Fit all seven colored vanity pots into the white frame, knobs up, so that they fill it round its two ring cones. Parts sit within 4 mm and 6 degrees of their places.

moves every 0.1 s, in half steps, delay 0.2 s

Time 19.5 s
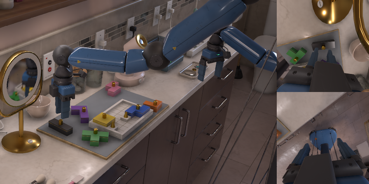C525 R597695709500600500578500562094e667660679 L451707619501600500438500579032e530635613

hold
L501500502
hold
L500508500
L500522500
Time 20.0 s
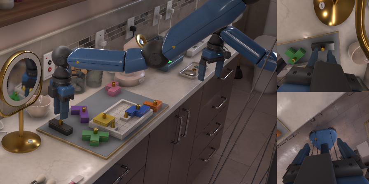C525 R597695709500600500578500562094e667660679 L451707619500600500438500578032e530635613

L500532500
L501534502
L503524501
L502510499
hold
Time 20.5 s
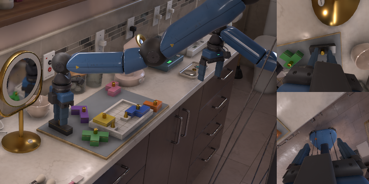C525 R597695709500600500578500562094e667660679 L451714619500600500438500578032e528633613

hold
L500500500500498500468
hold
hold
hold
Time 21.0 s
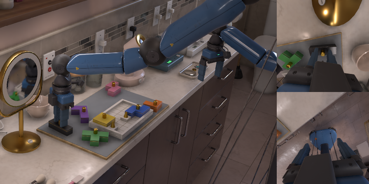C525 R597695709500600500578500562094e667660679 L451715619500600500437500578032e527633613

hold
hold
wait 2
L500482500
L503462501500502500500
L508438502500504500500
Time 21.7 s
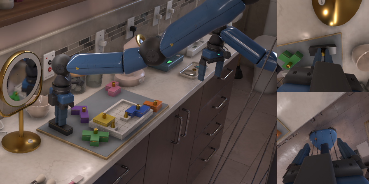C525 R597695709500600500578500562094e667660679 L451713619500600500437500578014e528633613

L519422506500512500500
L547438515500532500500
L577468524499554498500
L595488528499566498500
L601496532500570500500
